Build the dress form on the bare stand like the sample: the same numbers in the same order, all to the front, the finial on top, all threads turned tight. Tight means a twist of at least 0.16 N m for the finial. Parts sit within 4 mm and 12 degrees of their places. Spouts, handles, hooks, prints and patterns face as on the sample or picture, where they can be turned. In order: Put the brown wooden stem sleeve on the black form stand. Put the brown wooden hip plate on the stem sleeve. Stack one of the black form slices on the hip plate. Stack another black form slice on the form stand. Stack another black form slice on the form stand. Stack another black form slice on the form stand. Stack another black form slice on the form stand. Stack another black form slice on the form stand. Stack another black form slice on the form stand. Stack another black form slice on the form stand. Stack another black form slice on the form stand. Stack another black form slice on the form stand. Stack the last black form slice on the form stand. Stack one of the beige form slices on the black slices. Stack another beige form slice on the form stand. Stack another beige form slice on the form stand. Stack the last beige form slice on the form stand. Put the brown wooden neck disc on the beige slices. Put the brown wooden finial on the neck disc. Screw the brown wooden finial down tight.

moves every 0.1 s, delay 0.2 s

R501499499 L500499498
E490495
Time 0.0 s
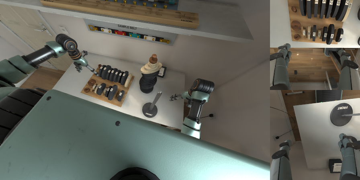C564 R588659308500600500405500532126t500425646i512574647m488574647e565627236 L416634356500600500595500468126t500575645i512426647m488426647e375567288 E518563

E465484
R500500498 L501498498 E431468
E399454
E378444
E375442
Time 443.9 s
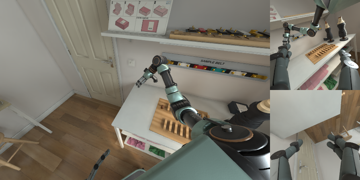C543 R515616395455588513440481423067t500458645i512542647m488541646e566604322 L483618261583495556553540425126t500575645i512426647m488426647e463610154 E474543

hold
hold
hold
hold
R498499500
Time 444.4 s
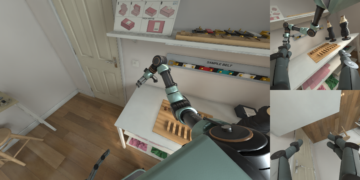C543 R515615395454588514440481422067t500458645i512542647m488541646e565604323 L482618262583495556553540425126t500575645i512426647m488426647e462611156 E474543

hold
hold
hold
hold
R503509498498503499500
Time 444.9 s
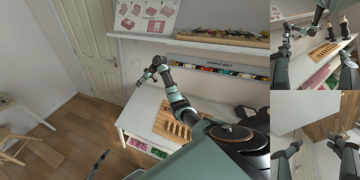C543 R515615396454588514440481423067t500458645i512542647m488541646e565604323 L482618262583495556553540425126t500575645i512426647m488426647e463611155 E474543

R508521496496507498500
R516531495494510496500
R523538494493512495500
R527540494492514494500
R531541494492515494500
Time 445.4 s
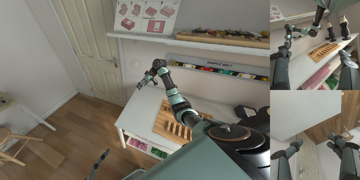C543 R518624395458590513433479429067t500458645i512542647m488541646e567606320 L482618262583495556553540425126t500575645i512426647m488426647e463611156 E474543

R535539494492515493500
R538538494493514493500
R539534494494514492500
R542532494495514492500
R543529493495513492500
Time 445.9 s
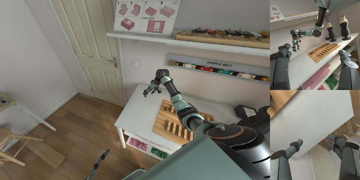C543 R533643392470595509416478450067t500458645i512542647m488541646e575610314 L482618262583495556553540425126t500575645i512426647m488426647e462611156 E474543

R544527493495513492500
R546525492495513492500
R547522492496513492500
R546519491497512491500
R543515492497510492500
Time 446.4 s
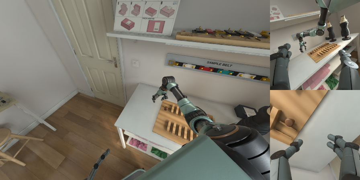C543 R559661389487599504404488476067t500458645i512542647m488541646e585610309 L482618262583495556553540425126t500575645i512426647m488426647e462611156 E474543

R533510493498508494500
R524506494499506495500
R512502496
R503500499500501499500
R499499499
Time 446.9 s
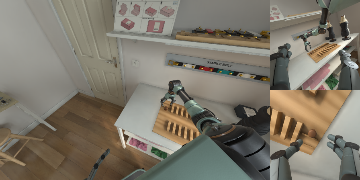C543 R579669385499600500400499494067t500458645i512542647m488541646e591608306 L482618262583495556553540425126t500575645i512426647m488426647e462611156 E474543

hold
R499500499t500504500i500496500m500496501
R500507499t500505500i500495500m500495501
R501516499t500505500i500495500
R502524500t500505500i500495500m500496500
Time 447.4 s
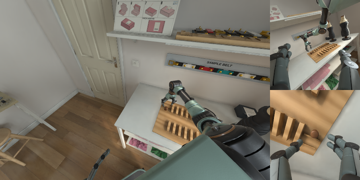C543 R580670385500600500400500495066t500458645i512542647m488540646e592608306 L482618262583495556553540425126t500575645i512426647m488426647e462611156 E474543

R501527500t500502500i500498500
R500522499t500508499i500494499m500494499
R499516499t500503500i500498500m500497500
R500507499t500508499i500494499m500494499
R500502499t500497500i500501500m500502500
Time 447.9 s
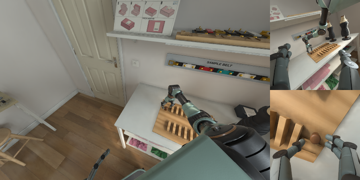C543 R581682385500600500400500495053t500465645i512535647m488534647e587610307 L482618262583495556553540425126t500575645i512426647m488426647e462611156 E474543

Ri500501500m500502500
Rt500495501
Rt500504500i500496500m500496500
R499499499t500504500
R500501499t500505500
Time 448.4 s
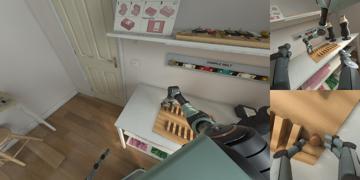C543 R581684385500600500400500495051t500466645i512534646m488533646e586611307 L482618262583495556553540425126t500575645i512426647m488426647e462611156 E474543

Rt500504500i500495500m500495500
Rt500504500i500495500m500495500
Rt500504500
Rt500504500i500496500m500496500
Rt500504500i500496500m500496500
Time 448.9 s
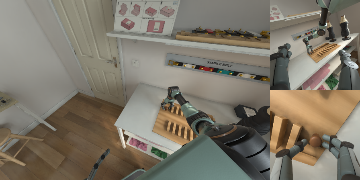C543 R581685385500600500400500495038t500472645i512527646m488527646e585611307 L482618262583495556553540425126t500575645i512426647m488426647e462611156 E474543

Rt500504500i500496500m500496500
Rt500504500i500496500m500496500
R499497499t500504500i500496500m500496500
R499489499t500500501i500500501m500499500
R500478498499499500500t500511496i500492497m500492497
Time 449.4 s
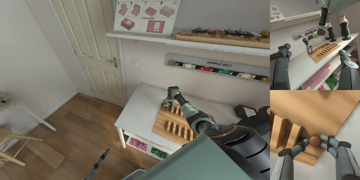C543 R581685385500600500400500495028t500477645i512522646m488522646e585611307 L482618262583495556553540425126t500575645i512426647m488426647e462611156 E474543

R498465499500499501500t500522491i500484494m500484494
R493457499501498501500t500529485i500478490m500478491
R482456498502494502500t500527487i500479492
R470459498503491503500t500527486i500478491m500478491
R464461497504488503500t500526487
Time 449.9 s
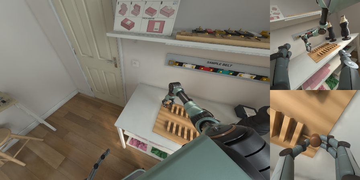C543 R579672385499600500400499493023t500480645i512520646m488520646e591608306 L482618262583495556553540425126t500575645i512426647m488426647e462611156 E474543

R462461496505486504500
R464462495506486504500
R466461494507485503500
R470461494507485502500
R475464495506486502500
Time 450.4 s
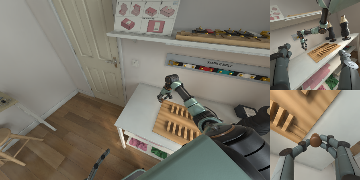C543 R562651384493599508404495471022t500480644i512520646m488519646e593607306 L482618262583495556553540425126t500575645i512426647m488426647e462611156 E474543

R482470497505489501500
R489479499504492501500
R495489499
hold
R500498499500500500500
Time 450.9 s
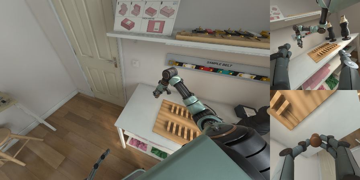C543 R550635383488598516413498450022t500480644i512520646m488519646e592606308 L482618262583495556553540425126t500575645i512426647m488426647e462611156 E474543

hold
hold
B497498493
B491494481
B484490468
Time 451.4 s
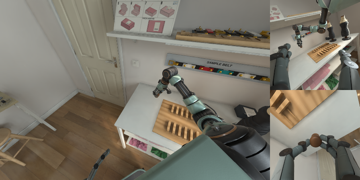C543 R550634383487598517414497450022t500480644i512520646m488519646e592606308 L482618262583495556553540425126t500575645i512426647m488426647e462611156 E474543

B477486455
B472483445
B468480435
B464478428
B463478425
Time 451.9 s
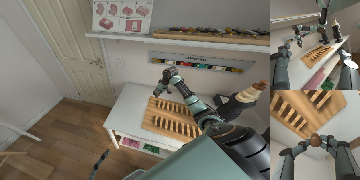C543 R550634383488598517414498450022t500480644i512520646m488519646e589605311 L482618261583495556553540425126t500575645i512426647m488426647e462611155 E474543

B461478422
B462478423
B464479427
B467480432
B470483440
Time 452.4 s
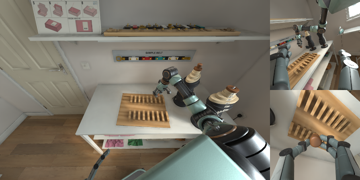C543 R550634383487598516414497450022t500480644i512520646m488519646e592605308 L482618262583495556553540425126t500575645i512426647m488426647e462611155 E474543

B475485449
B481488461
B488492474
R498500501500500499500 B495497488
R497500501
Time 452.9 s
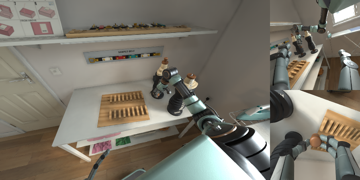C543 R549634383487598517414497450022t500480644i512520646m488519646e590606310 L482618262583495556553540425126t500575645i512426647m488426647e461611156 E474543

hold
hold
hold
hold
hold
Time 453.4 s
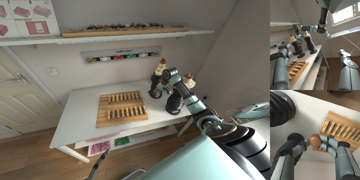C543 R550634383488598517414498450022t500480644i512520646m488519646e593606308 L482618262583495556553540425126t500575645i512426647m488426647e463611155 E474543

hold
hold
R496489499502497500500
R494478500505493499500
R495465504508489498500
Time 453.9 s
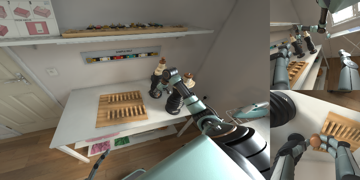C543 R550634383488598517414498449022t500480644i512520646m488519646e592606308 L482618262583495556553540425126t500575645i512426647m488426647e462611156 E474543

R498456507509487497500
R506451513509487496500
R515452517509489495500
R523455520509492494500
R529459520507496494500
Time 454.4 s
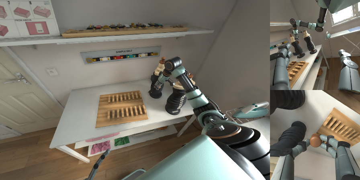C543 R550613388488595528426511433022t500480644i512520646m488519646e593600313 L482618262583495556553540425126t500575645i512426647m488426647e462611156 E474543

R534459520506498495500
R537462519505499496500
R540465517505501496500
R541467514504503497500
R543468512503503497500
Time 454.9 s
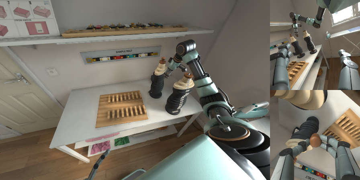C543 R567593399494592538432525431022t500480644i512520646m488519646e598587319 L482618262583495556553540425126t500575645i512426647m488426647e462611156 E474543

R545470510503504498500
R547471507503505499500
R548473504502505499500
R549474501501506500500
R550476498501506500500t500526488i500477491
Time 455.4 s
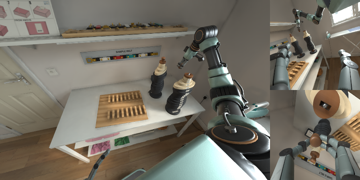C543 R592577406500590543428530437022t500480644i512520646m488519646e604575320 L482618262583495556553540425126t500575645i512426647m488426647e462611156 E474543

R548479495501506501500
R546481493501506501500
R536486493501505501500
R524491494501504501500
R512495496
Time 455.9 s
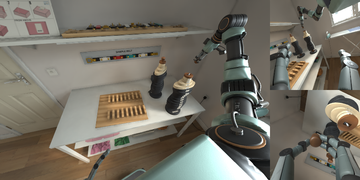C543 R617567405503590543422529445022t500480644i512520646m488519646e608565318 L482618262583495556553540425126t500575645i512426647m488426647e462611156 E474543

R503497498
hold
hold
hold
hold
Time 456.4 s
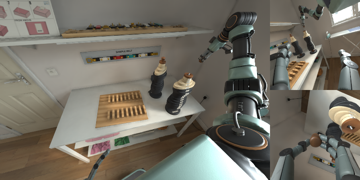C543 R622565404503590544420529447022t500480644i512520646m488519646e610563317 L482618262583495556553540425126t500575645i512426647m488426647e462611156 E474543

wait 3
R499499498
R500500497
R502501496
R503502495499499500500
R505503493498497500500
R506504492498497500500
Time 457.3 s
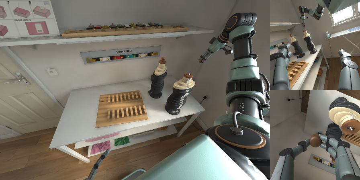C543 R622566403504590544420529447022t500480644i512520646m488519646e611562316 L482618262583495556553540425126t500575645i512426647m488426647e462611156 E474543

R508505490498497500500
R509505488497496500500
R510505487497495500500
R509504487497495501500
R508503487497495500500
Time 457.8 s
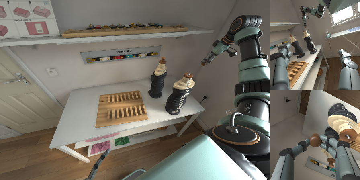C543 R626569399501592540423527442022t500480644i512520646m488519646e616560311 L482618262583495556553540425126t500575645i512426647m488426647e462611156 E474543

R507502488497496500500
R505500489497496500500e509480486
R504499490497496500500e507483489
R503498490497495500500e501497498
R503497489497494500500
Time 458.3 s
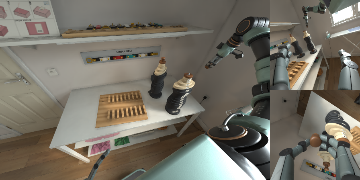C543 R631572393498594534429522433022t500480644i512520646m488519646e621552303 L482618262583495556553540425126t500575645i512426647m488426647e462611156 E474543

R502497490497495500500e502494497
R503497488496495499500e503490494
R502496487496494499500e503485493
R500493488496494499500
R497491490496493499500
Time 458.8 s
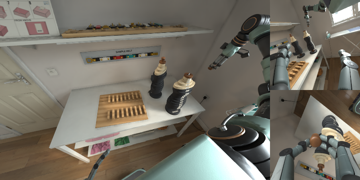C543 R632571388495596528436518425022t500480644i512520646m488519646e622549301 L482618262583495556553540425126t500575645i512426647m488426647e462611156 E474543

R493489491495492499500
R489489492494491498500
R485488494494491498500
R481488496495490498500
R478488499495490498500
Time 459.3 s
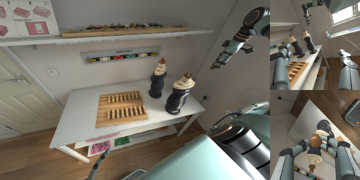C543 R630566383494598518448512416022t500480644i512520646m488519646e621533298 L482618262583495556553540425126t500575645i512426647m488426647e462611156 E474543

R475490501495490498500
R472492503495491498500
R470494503496491498500
R470496504496492498500
R471498504497492498500
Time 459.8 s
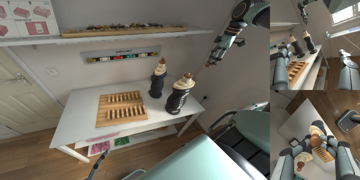C543 R619562384496600508462506408022t500480644i512520646m488519646e613519301 L482618262583495556553540425126t500575645i512426647m488426647e462611156 E474543

R473499504497493498500
R476500503497494499500
R479501503498495499500
R484501502499497499500
R488500501499498500500
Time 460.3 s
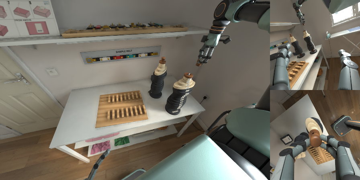C543 R605562386499600501475501403022t500480644i512520646m488519646e604510306 L482618262583495556553540425126t500575645i512426647m488426647e462611156 E474543

R493500499
hold
hold
R500499499501499500500
R499506500501498500500
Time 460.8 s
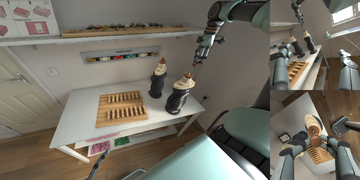C543 R599563387500600499479499402022t500480644i512520646m488519646e600509308 L482618262583495556553540425126t500575645i512426647m488426647e462611156 E474543

R498515501500496500500
R498522502500495499500
R499524503501494499500
R499522502501495500500
R499518501500497500500
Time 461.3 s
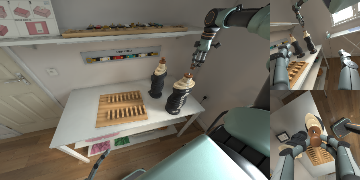C543 R599570388500600500485500401022t500480644i512520646m488519646e602511309 L482618262583495556553540425126t500575645i512426647m488426647e462611156 E474543

R499512500
R499509499
R499506498501500500500
R499505498
R499504498t500525489i500476490
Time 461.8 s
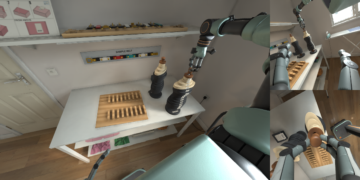C543 R599579389500600500489500401022t500480644i512520646m488519646e603514310 L482618262583495556553540425126t500575645i512426647m488426647e462611156 E474543

R500505499
hold
R499500499
hold
hold
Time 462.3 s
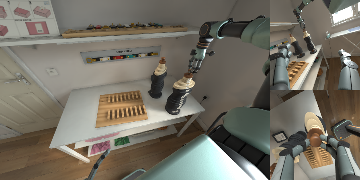C543 R599581390500600501489501401022t500480645i512520646m488519646e604515310 L482618262583495556553540425126t500575645i512426647m488426647e462611156 E474543

R499500499500522500500
R499500499500545500500
R500500499500555500500
R500500499500557500500
R499500499500558500500
R499500499501558500500
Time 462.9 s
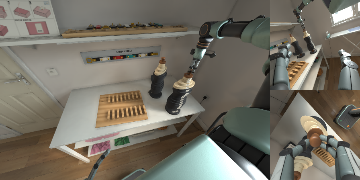C543 R599581389500600500442500418022t500480645i512520646m488519646e604515310 L482618262583495556553540425126t500575645i512426647m488426647e462611156 E474543

R499500498501557500500
R499500498500557501500
R499500498500558501500
R499500498500557500500
R498500498500558500500
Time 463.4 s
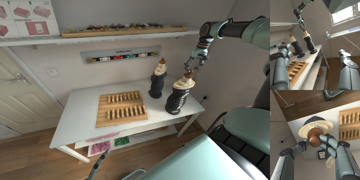C543 R600581389500600501400500508022t500480645i512519646m488519646e604515310 L482618262583495556553540425126t500575645i512426647m488426647e462611156 E474543

R498500498500558500500
R498500498500556501500t500527488i500478491m500479492
R498500498500557501500
R498500499500558500500
R497500499500557500500
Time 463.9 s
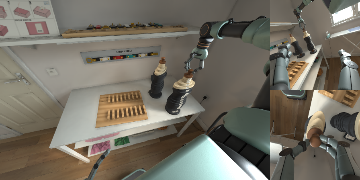C543 R600581389500600500455500589022t500480645i512519646m488519646e605516310 L482618262583495556553540425126t500575645i512426647m488426647e462611156 E474543

R497500499501556500500
R497501499501558501500
R498500500500557501500
R498500500500558501500
R498501500500558500500
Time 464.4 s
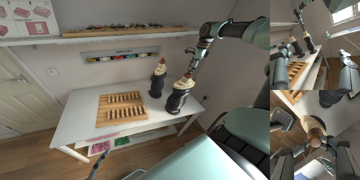C543 R599581389500600501553499585022t500480645i512520646m488519646e605516309 L482618262583495556553540425126t500575645i512426647m488426647e462611156 E474543

R498500500500558500500
R498500500500556500500
R498501500501557500500
R498500500501557500500
R499500500500557501500
